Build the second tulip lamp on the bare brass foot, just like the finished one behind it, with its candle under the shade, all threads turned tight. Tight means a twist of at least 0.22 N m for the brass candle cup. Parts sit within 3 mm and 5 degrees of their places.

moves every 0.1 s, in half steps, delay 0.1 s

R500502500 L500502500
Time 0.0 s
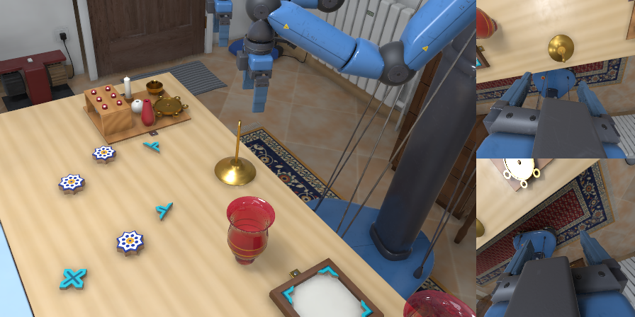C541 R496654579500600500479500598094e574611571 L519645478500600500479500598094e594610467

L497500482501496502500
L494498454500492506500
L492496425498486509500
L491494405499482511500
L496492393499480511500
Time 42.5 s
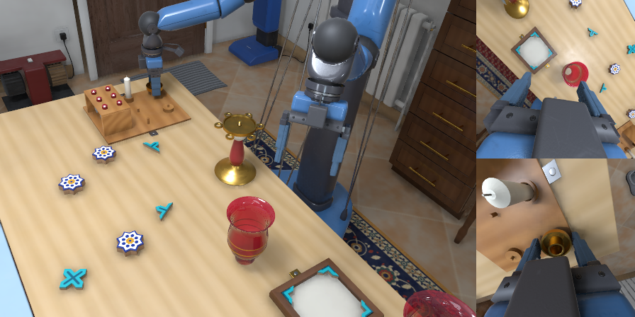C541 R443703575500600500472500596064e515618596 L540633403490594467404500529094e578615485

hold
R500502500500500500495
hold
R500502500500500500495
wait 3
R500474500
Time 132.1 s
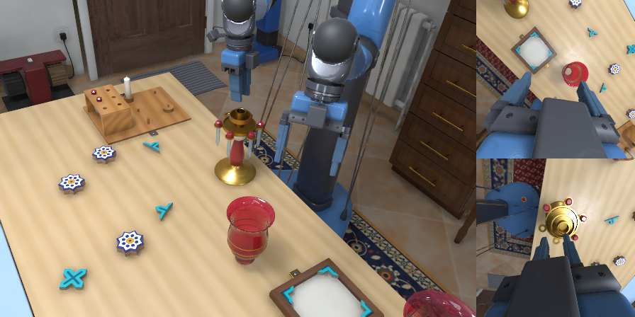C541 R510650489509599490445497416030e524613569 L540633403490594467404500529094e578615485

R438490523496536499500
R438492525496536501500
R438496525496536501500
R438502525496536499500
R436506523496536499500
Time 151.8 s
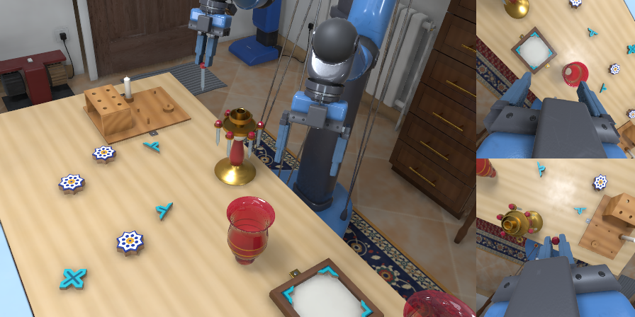C541 R489639505488595472407499537016e525618587 L540633403490594467404500529094e578615485

R600508463499476498500
R598512463499476498500
R586514466499478498500
R569516473499482498500
R541524485
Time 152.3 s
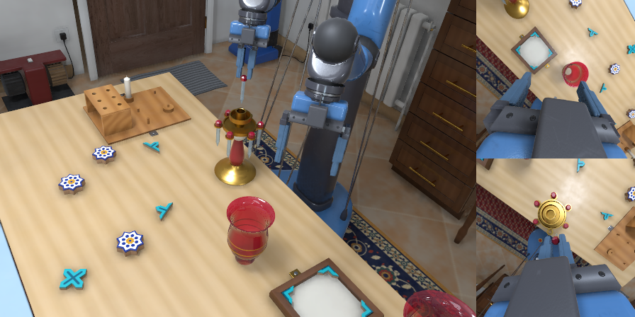C541 R515641495494595470401499516016e529618585 L540633403490594467404500529094e578615485

R515530494499496498500
R502522499
hold
hold
hold
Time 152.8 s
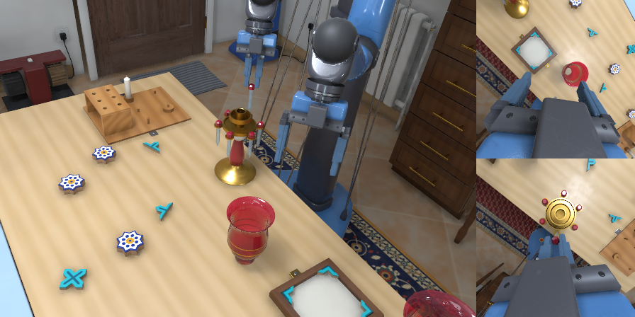C541 R518645494496595470401500512016e530618586 L540633403490594467404500529094e578615485

hold
hold
hold
R501514502
R501528502501500502500
R502536499
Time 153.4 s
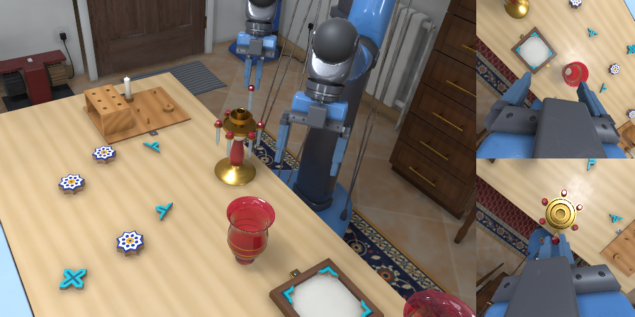C541 R518647494496595470401500512016e530619586 L540633403490594467404500529094e578615485

R502540499
R501552502
R500560500
R500554500
R501542502
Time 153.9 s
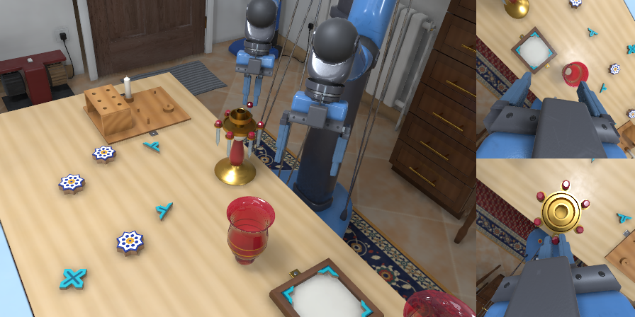C541 R519660494495595470401499512016e531619589 L540633403490594467404500529094e578615485

R501530502
R500522500
hold
R500504500
hold
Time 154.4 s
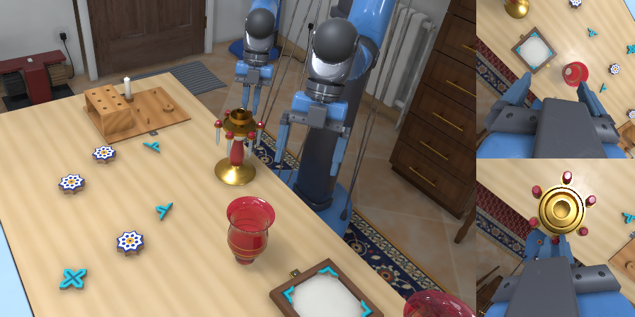C541 R519666494495595470401499512016e531619590 L540633403490594467404500529094e578615485

hold
R500502500500500500511
hold
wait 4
R500488500
R500462500
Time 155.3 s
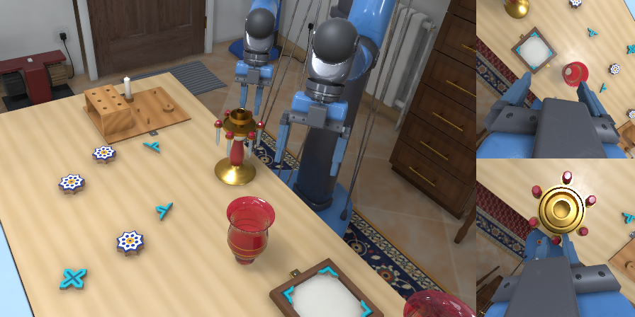C541 R519666494495595470401499512027e531619590 L540633403490594467404500529094e578615485

R484452510500506500513
R456464530500514500500
R432486547500522500500
R418506555500526500500
R411518561501528502500
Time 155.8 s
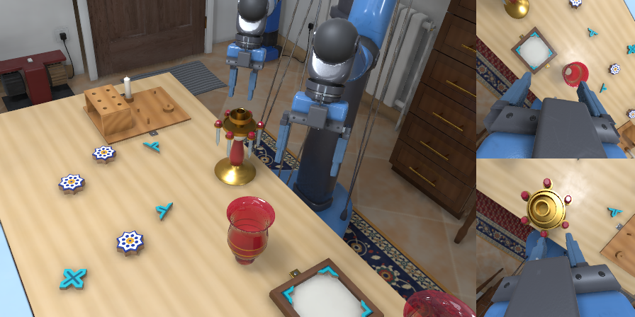C541 R510657500493595470402499522040e530619594 L540633402490594467404500529094e578615485

R411522561499530502500
R412520559499530502500
R413520561501528502500
R411520561501528502500
R411520561499530502500
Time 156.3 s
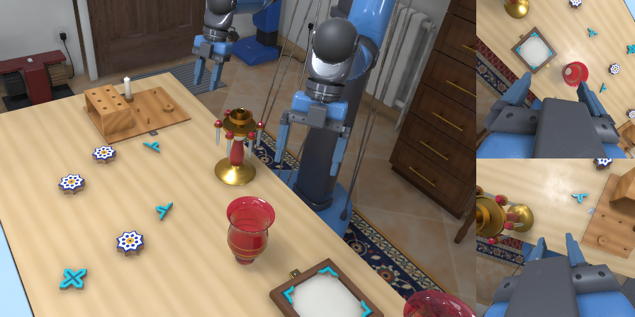C541 R485662517484595473412499548040e532620602 L540633403490594467404500529094e578615485

R411520561498530501500
R411522561500530500500
R411520561501530502500
R411520561499528502500
R411520561501528502500
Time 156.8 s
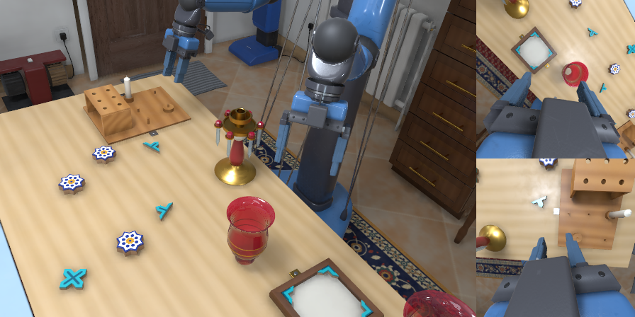C541 R461667534477595477429500571040e532620602 L540633403490594467404500529094e578615485

R411520561501530502500
R411520561501530502500
R411520563501530502500
R416518558501528502500
R427516551501524502500
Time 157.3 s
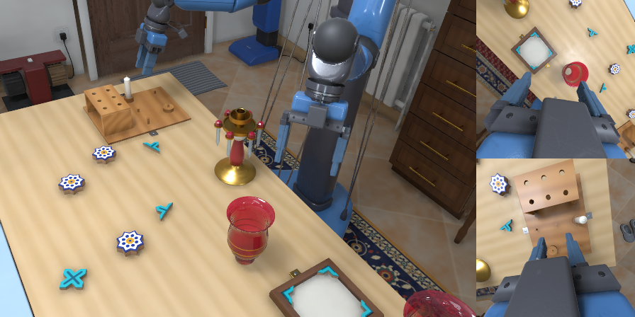C541 R436672551471594484451500587040e524619597 L540633403490594467404500529094e578615485

R443512540501518502500
R460508527501514502500
R476506517501508502500
hold
hold
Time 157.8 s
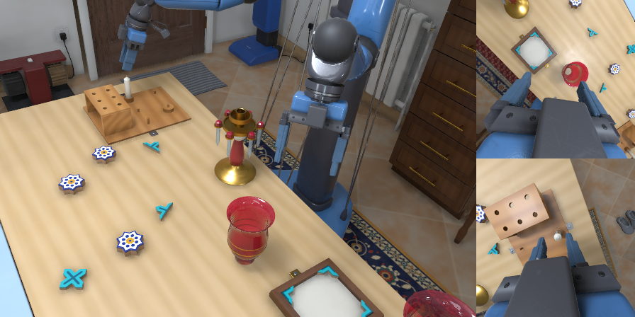C541 R422674561468594488465500594040e516618595 L540633403490594467404500529094e578615485

hold
hold
hold
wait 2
R500524500
R500546500
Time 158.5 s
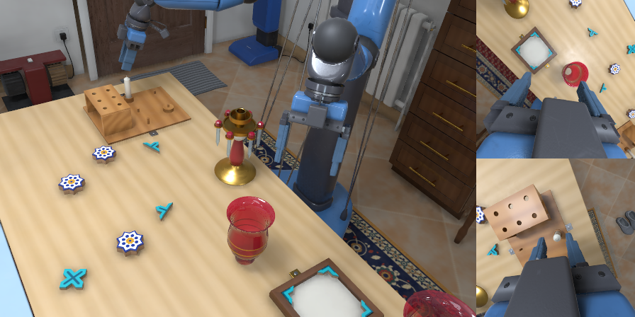C541 R422675561468594488465500594040e516618595 L540633403490594467404500529094e578615485

R498556501
R498558501500502500500
R500550500
R502540499
R502530499
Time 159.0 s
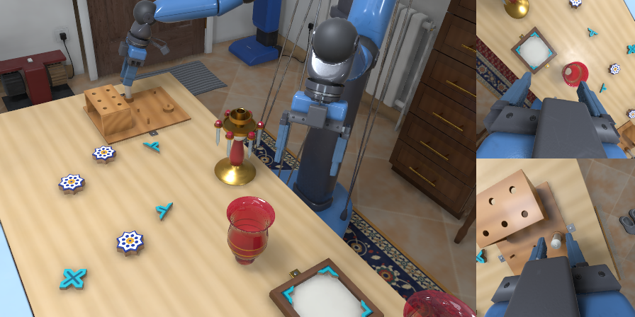C541 R422689561468594489466500594040e514618595 L540633403490594467404500529094e578615485

R500524500
R500514500
hold
hold
R500502500500500500496
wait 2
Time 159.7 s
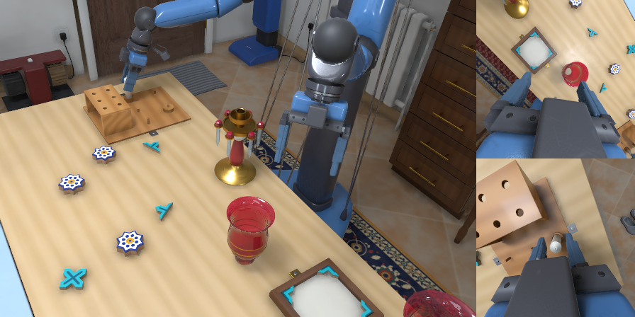C541 R422693561468594489466500594040e513618594 L540633403490594467404500529094e578615485

hold
R500502500500500500496
hold
R500502500500500500496
hold
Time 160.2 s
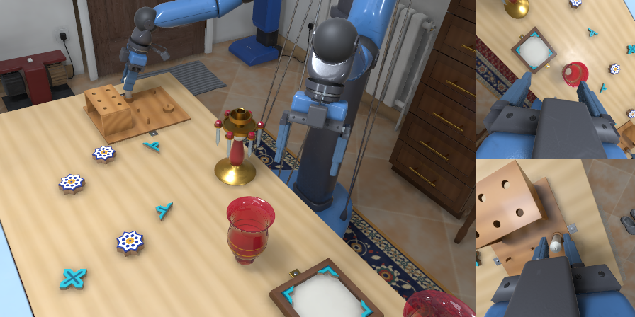C541 R422693561468594489466500594032e513618594 L540633403490594467404500529094e578615485

R500502500500500500496
hold
R500502500500500500496
hold
R500502500500500500496
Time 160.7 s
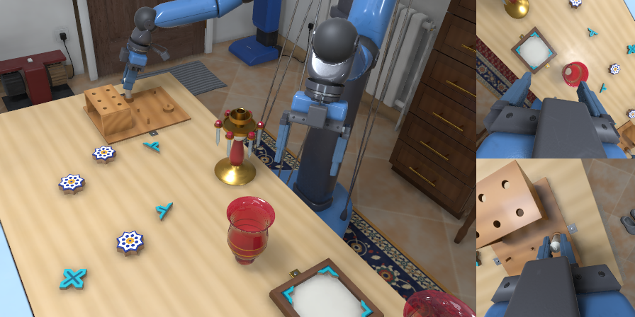C541 R422693561468594489466500594020e513618594 L540633403490594467404500529094e578615485

hold
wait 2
R500502500498500501496
hold
hold
R500474500
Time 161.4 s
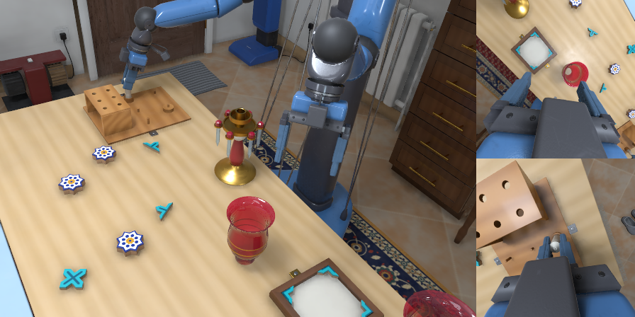C541 R422693561468594488466500594019e513618594 L540633403490594467404500529094e578615485

R503446497500498500500
R523436479500490500500
R547438458500482500500
R564448444500476500500
R575460432499472498500
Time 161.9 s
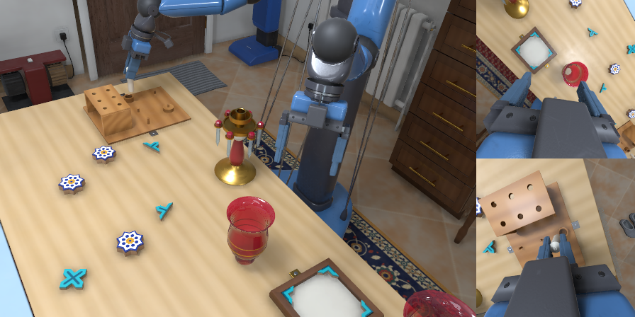C541 R427679556468594486460500591019e519619596 L540633403490594467404500529094e578615485

R578464429499470498500
R576464430500468500500
R576464430500468500500
R578464429499468498500
R578464429499468498500
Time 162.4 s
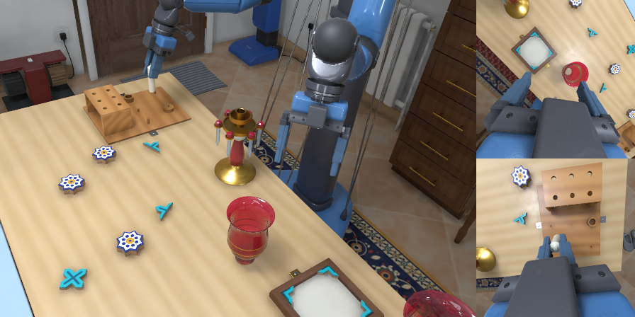C541 R448668537473594478436500576019e528620598 L540633403490594467404500529094e578615485

R578464429499470498500
R578464429499470498500
R578464429500468500500
R578462429500468500500
R579462431499468498500
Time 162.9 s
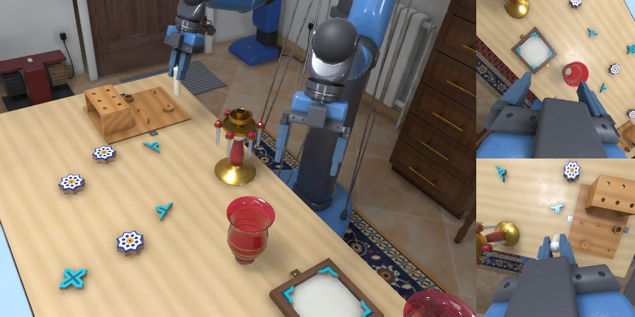C541 R469657518481594471416499554019e528620597 L540633403490594467404500529094e578615485

R579464431499468498500
R578464429499470498500
R578462429499470498500
R579462431499468498500
R579464431500468500500
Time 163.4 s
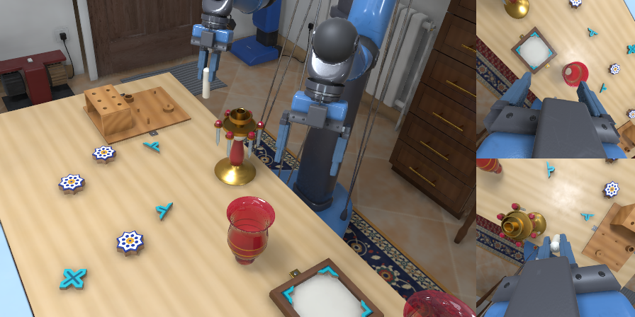C541 R491646499490594467404500528019e526619587 L540633403490594467404500529094e578615485

R577464434500470500500
R569468440499474498500
R557480451499478498500
R534502472498486499500
R514522490
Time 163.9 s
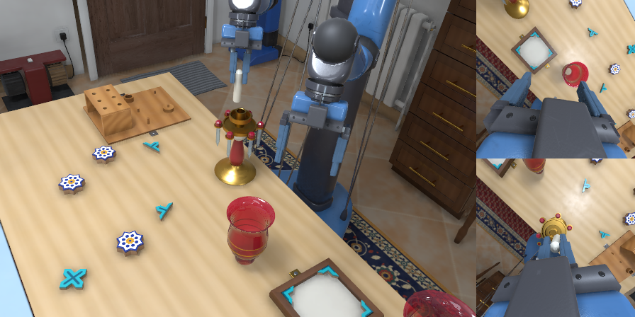C541 R511637482500594466400500501019e526615573 L540633403490594467404500529094e578615485

R502520499
R498508501500500500500
hold
R500502500
hold
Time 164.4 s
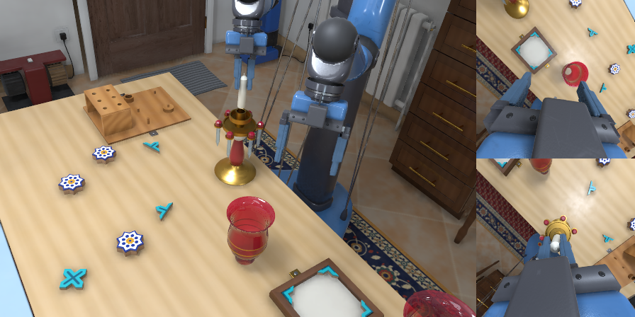C541 R512640480501594465400501499019e526615573 L540633403490594467404500529094e578615485

hold
hold
hold
R501506502
R501512502
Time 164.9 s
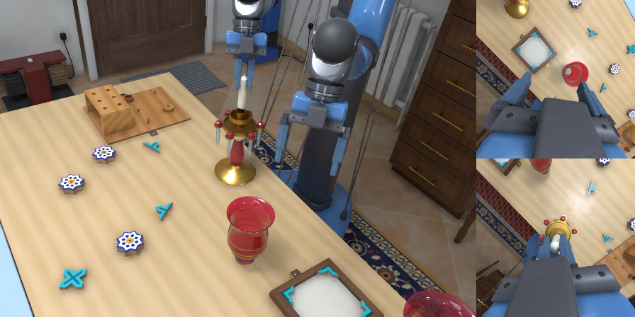C541 R512640480501594466400501499019e526615573 L540633403490594467404500529094e578615485

R500514500
R500512500
R501512502
R501512502
R500512500
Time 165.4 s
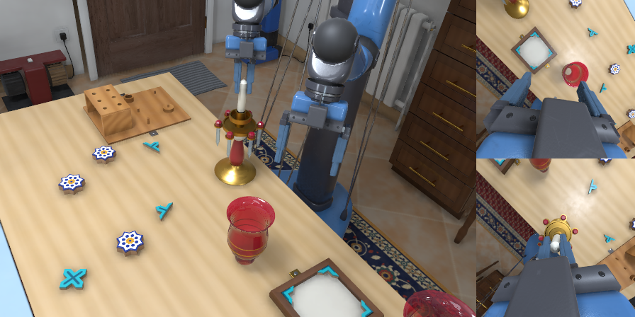C541 R512643481501594466400501499019e527616574 L540633403490594467404500529094e578615485

R500514500
R500514500
R500512500
R500512500502500501500
R500514500
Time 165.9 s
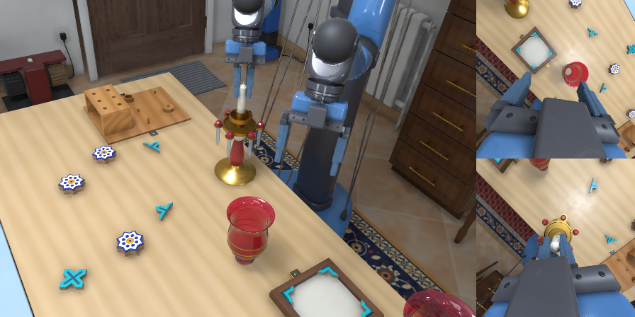C541 R512646481501594466400500499019e527616575 L540633403490594467404500529094e578615485

R502514499500500500500
R502512501
R501508502
hold
R500504500
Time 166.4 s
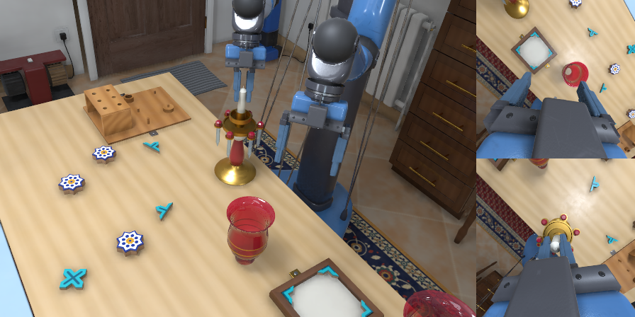C541 R512648481500594466400500499019e527616576 L540633403490594467404500529094e578615485

hold
R500502500500500500512
hold
hold
hold
hold
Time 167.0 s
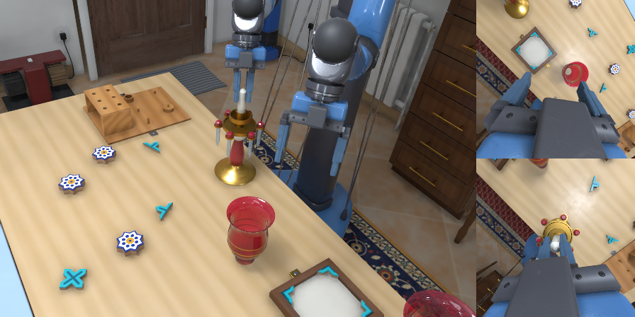C541 R512649480500594466400500499026e527616576 L540633403490594467404500529094e578615485

hold
hold
R501486502
R501462502
R501438504
R500422506
